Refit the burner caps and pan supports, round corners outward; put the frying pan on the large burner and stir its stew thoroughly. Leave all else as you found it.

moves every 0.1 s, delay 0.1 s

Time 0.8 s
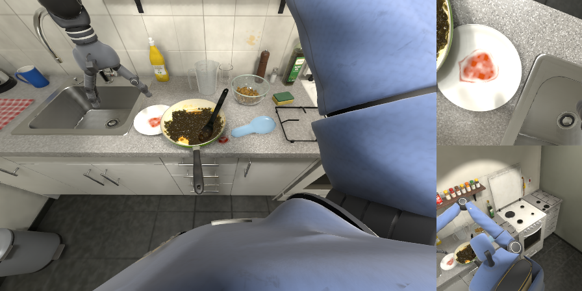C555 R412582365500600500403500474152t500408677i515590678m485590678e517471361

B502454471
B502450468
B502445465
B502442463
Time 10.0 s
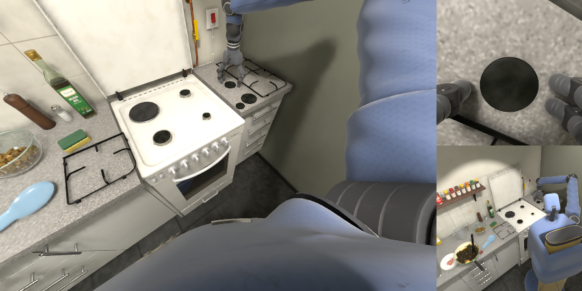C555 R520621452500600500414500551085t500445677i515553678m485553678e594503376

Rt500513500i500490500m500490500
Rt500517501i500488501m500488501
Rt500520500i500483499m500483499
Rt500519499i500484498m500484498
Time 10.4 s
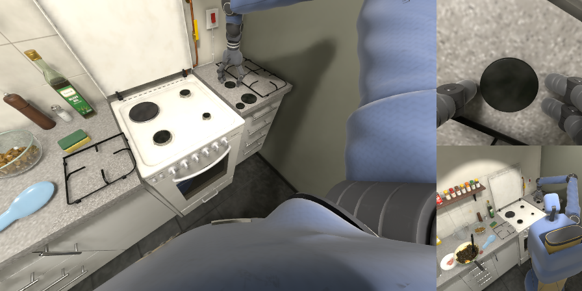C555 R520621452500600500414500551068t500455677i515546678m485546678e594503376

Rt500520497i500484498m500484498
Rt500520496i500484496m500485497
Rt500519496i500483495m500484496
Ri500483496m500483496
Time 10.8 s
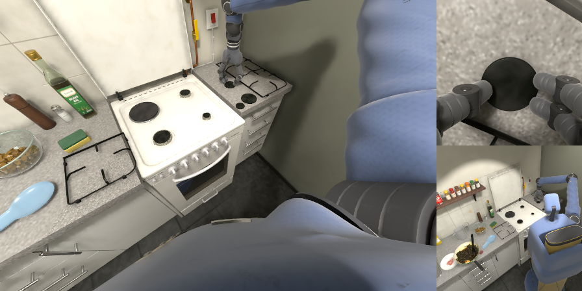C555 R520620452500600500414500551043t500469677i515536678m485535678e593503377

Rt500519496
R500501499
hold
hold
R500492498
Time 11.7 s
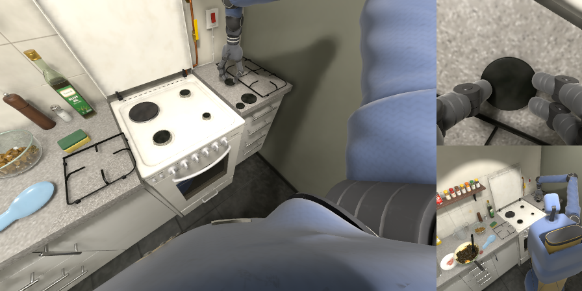C555 R519614452500600500414500551043t500469679i515534678m485533678e593499375

R455491487e468496507
R451498486e465501508
R452500485e465503508
R452498485500500499500e463503507
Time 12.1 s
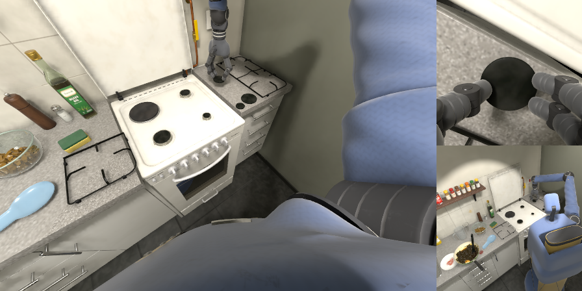C555 R501608447500600500414500551043t500469679i515534678m485533678e581496377

R452497485e462504507
R451498485499500500500e462505506
R451499485e460504505
R451499485e457497500
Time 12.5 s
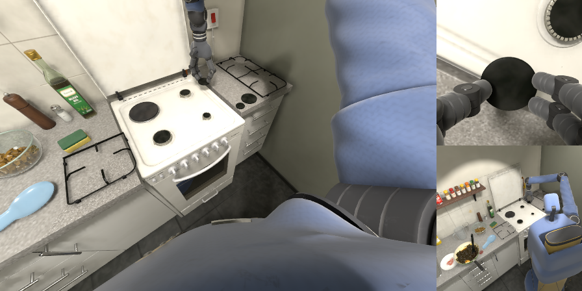C555 R480608441502600499414502551043t500469679i515534678m485533678e565496379

R452500486e455493497
R460506487e462502500
R469514490500500500500e471512503
R483518494
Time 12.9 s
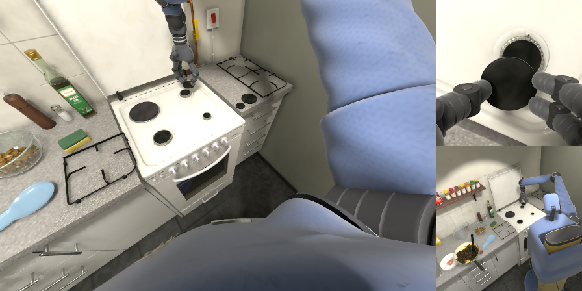C555 R459610436502600499414502551043t500469679i515534678m485533678e547494379

R494515498
R499508499
hold
hold
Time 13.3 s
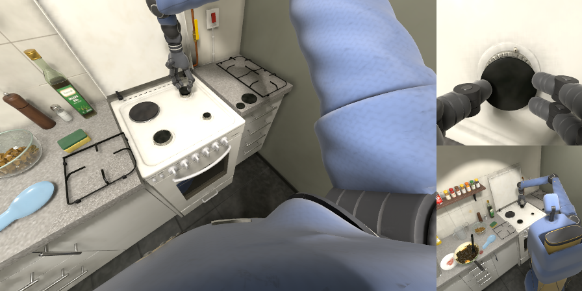C555 R455617434502600499414503551043t500469679i515534678m485533678e543498380

hold
hold
R499502496
R499505494501500501500
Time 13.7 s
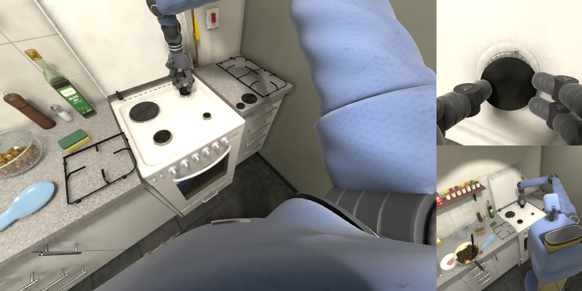C555 R455617434502600499414502551043t500469679i515534678m485533678e544498380

R499505495
R500503498
R500501498
R501501498
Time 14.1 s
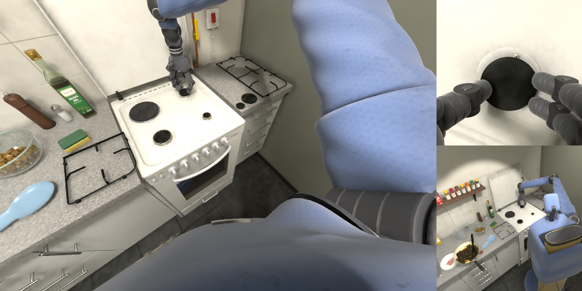C555 R455619433501600500414501551043t500469679i515534678m485533678e545500381

R500501498
R499501498
R499501499
R500501500
R499501500
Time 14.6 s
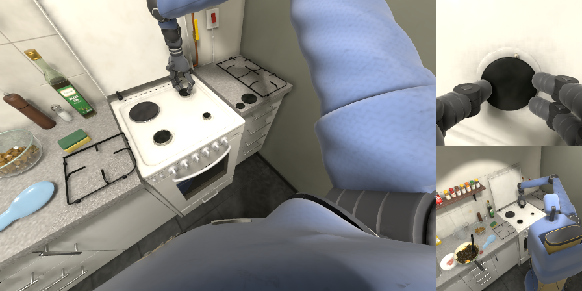C555 R455619433501600499414501551043t500469679i515534678m485533678e544500381

hold
R499501499
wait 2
R500500498t500510498i500492498m500492498
R500499498t500499500i500499500m500499500
Rt500498500i500502500m500502500
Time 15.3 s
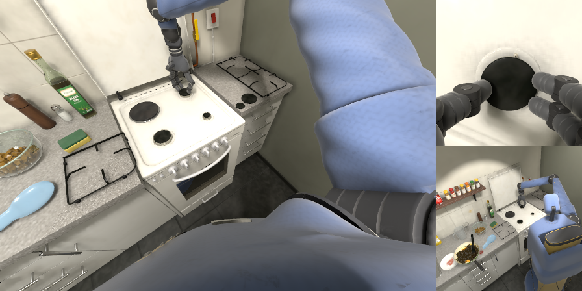C555 R455619433501600499414502551043t500469679i515534678m485533678e544500381

R499498499t500497500i500503500m500503500
R500497499t500495500i500505500m500505500
R500497499t500488499i500508500m500508500
R500497499t500485498i500513500m500513500
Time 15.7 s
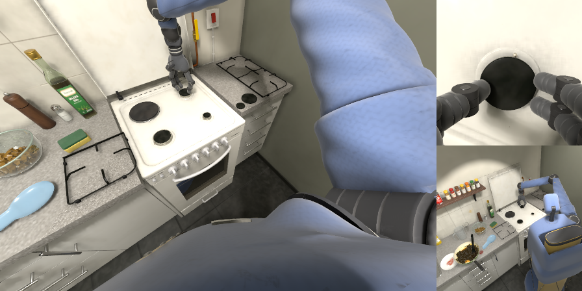C555 R455619433501600499414501551048t500466679i515537678m485536678e545500381

Rt500490498i500509500m500509500
Ri500503500m500503500
Rt500500499i500498500
R499497498t500495500i500503500m500504500
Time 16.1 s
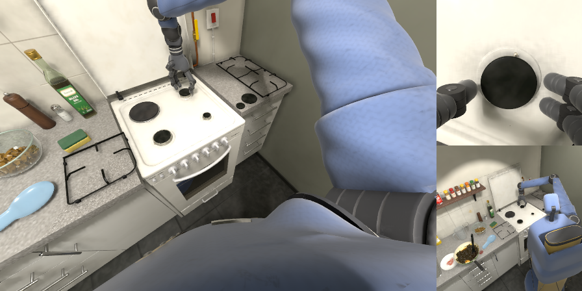C555 R455618433501600500414501551071t500453677i515547678m485546678e545499381

R499488498t500487500i500512500m500512500
R502478499e498488496
R514471497500499500500i500508500
R528471494500498500500
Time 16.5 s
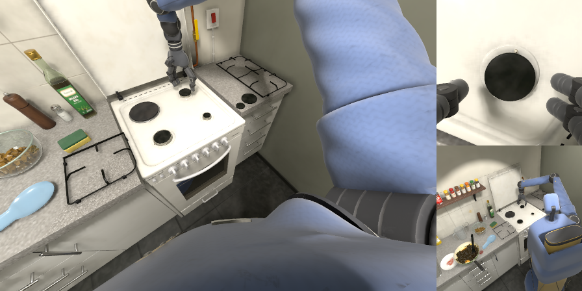C555 R456612433501600500414501551092t500442677i515557678m485556678e546496379

R542482492500498500500
R550494491e545495497
R553500491499498500500e547496495
R552500491
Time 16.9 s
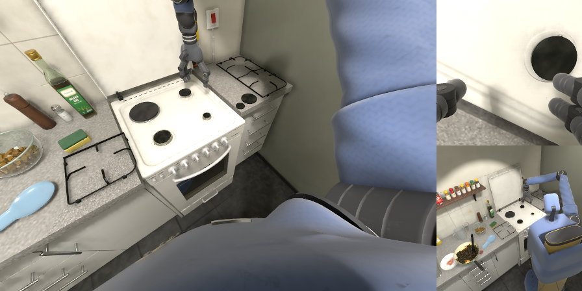C555 R475606430500600500413500548094t500440677i515558678m485557678e563490377

R552499491500498499500
R553500491500497499500
R553500491e546500489
R552499491499498500500e544500487
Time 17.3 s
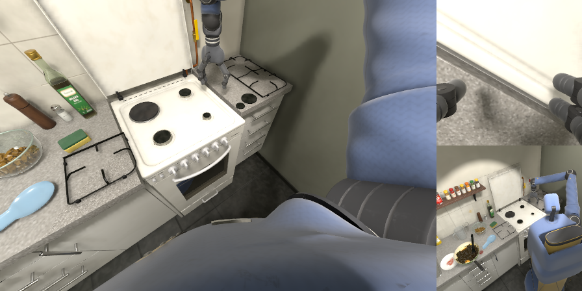C555 R499607426500600501411500545094t500440677i515558678m485557678e587489373

R552499491e545503486
R553500491500498499500e545504484
R553500491500498499500e544506483
R553500491499498499500e543507482
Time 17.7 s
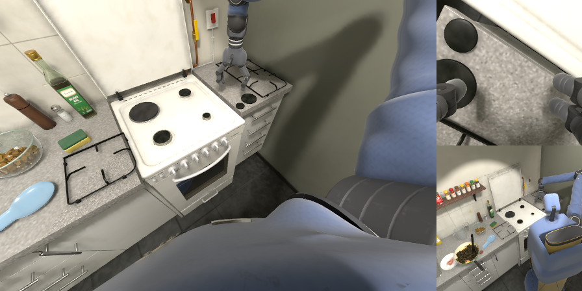C555 R523607422500600501409500542094t500440677i515558678m485557678e608489366

R549504491499498500500e538508483
R541509493500498500500
R524514495
R508516497
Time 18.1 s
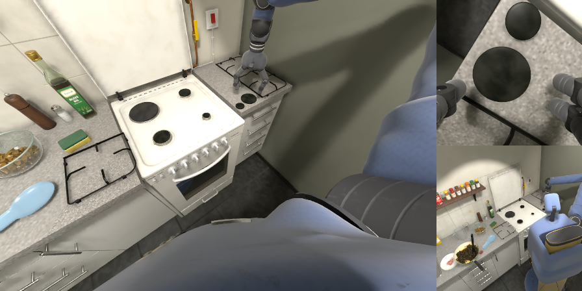C555 R543611419499600500408499540095t500440677i515558678m485557678e626493357

R500510499
hold
hold
hold
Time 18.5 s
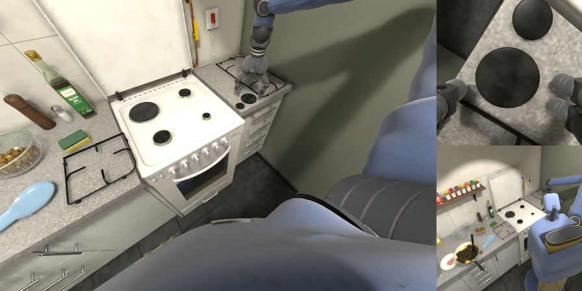C555 R544615419500600500408500540095t500440677i515558678m485557678e627496357

hold
hold
hold
hold
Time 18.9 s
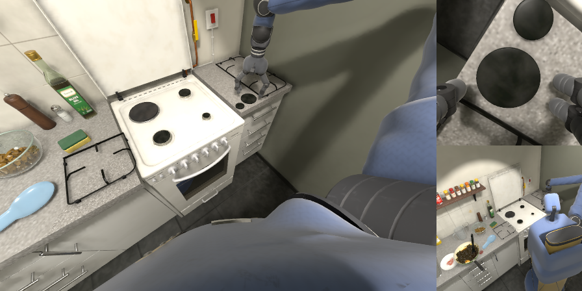C555 R544615419500600500408500540095t500440677i515558678m485557678e627496357

hold
R499500499
R499502499
R499503499
R499504499
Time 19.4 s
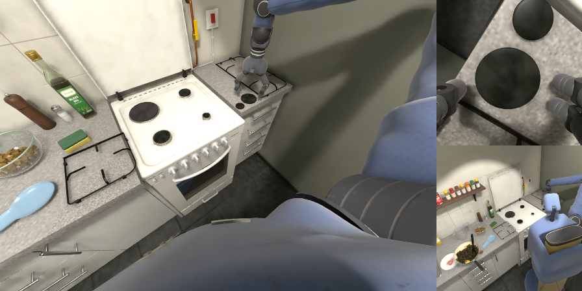C555 R544616419500600500408500540095t500440677i515558678m485557678e627496358

R499504499
R499504499
R499503499
R499503499
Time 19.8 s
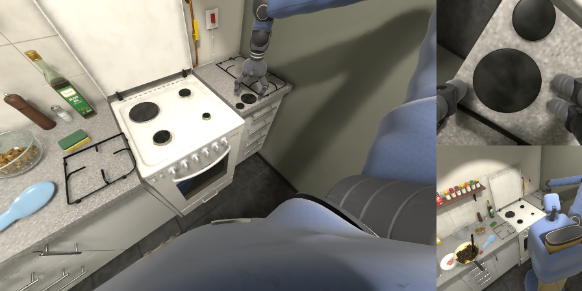C555 R544618419500600500408500540095t500440677i515558678m485557678e627497358

R499503499
R499504499
R499504499e497501502
R499503499e497501502
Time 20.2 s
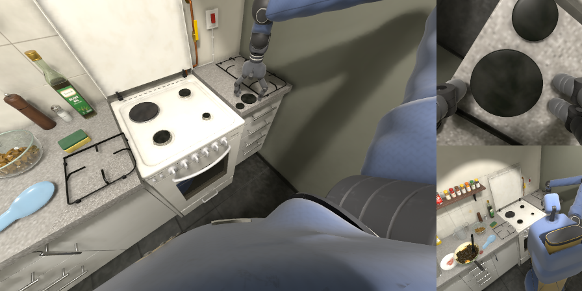C555 R543621419500600500408500540095t500440677i515558678m485557678e627498359

R499503499
R500498499
Rm500501500
hold
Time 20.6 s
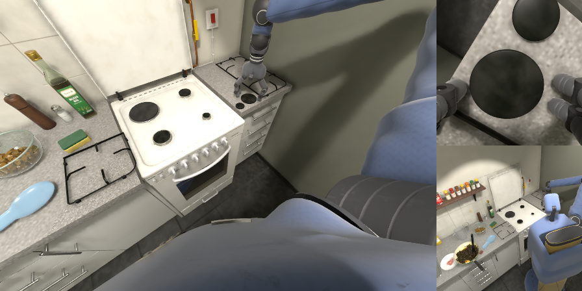C555 R544621420499600500408499540095t500440677i515558678m485558678e627498359

hold
R499498498
hold
hold
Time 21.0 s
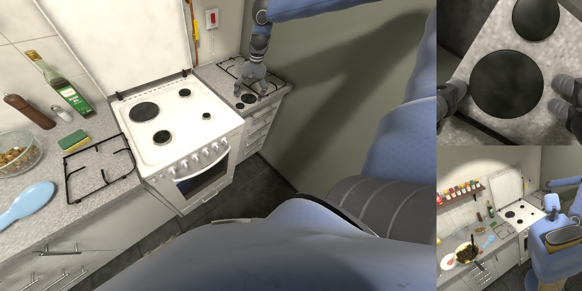C555 R544621419500600500408500540095t500440677i515558678m485558678e627498359

R499497499
hold
R499497499
hold
hold
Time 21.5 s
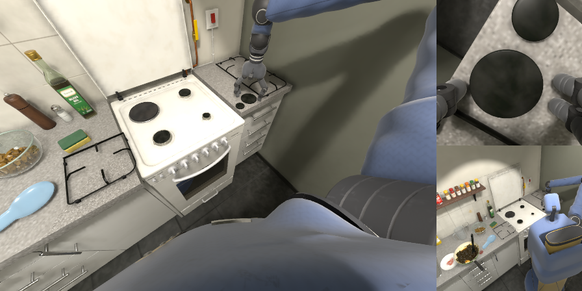C555 R543621419500600500408500540095t500440677i515558678m485558678e626498359

hold
Rt500522500i500483500m500484500
Rt500517502i500488502m500489502
Rt500521500i500482499m500482499
Rt500523497i500482498m500482498
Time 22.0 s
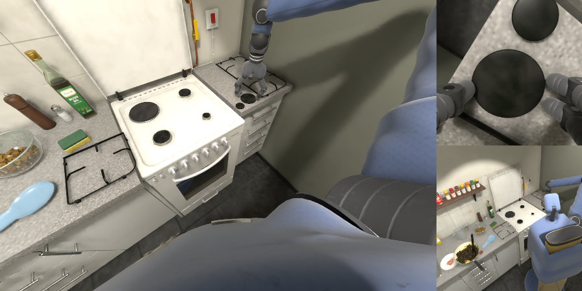C555 R543621419500600500408500540072t500454678i515548679m485548679e626498359

Rt500526494i500482497m500482497
Rt500525494i500482497m500482497
Rt500525493
hold
hold
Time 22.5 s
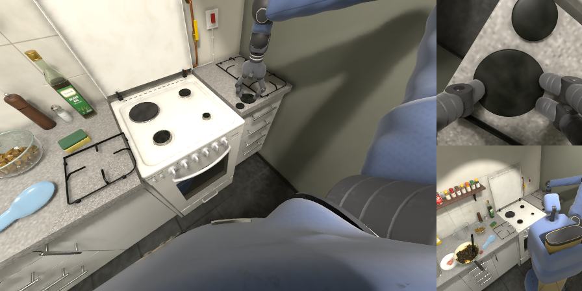C555 R543620420500600500408500540059t500461678i515543679m485542678e626498359

R499490499500500499500
R498479497
R488471491
R476470483e489484499
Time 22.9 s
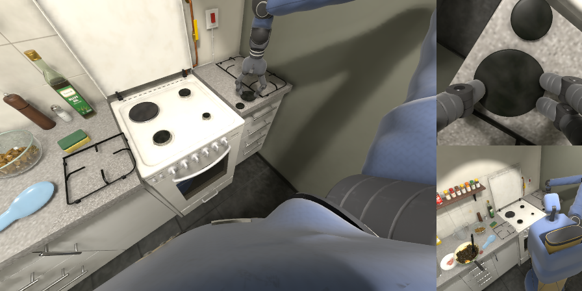C555 R543615419500600500408500540059t500461678i515543679m485543679e626496358

R464480477e481486505
R457493472e476493511
R454500470e473496513
R454500470e472495512
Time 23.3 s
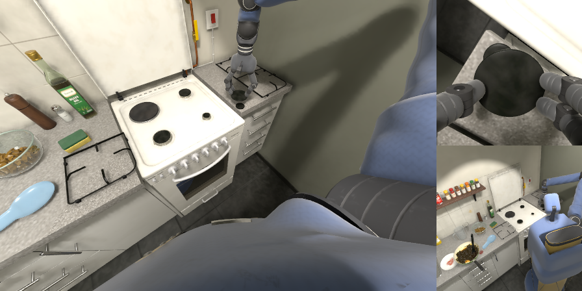C555 R526608409501600500408501540059t500461678i515543679m485543679e619490360

R455499469
R454497469
R454498470e468497512
R454499470499500500500e464496512
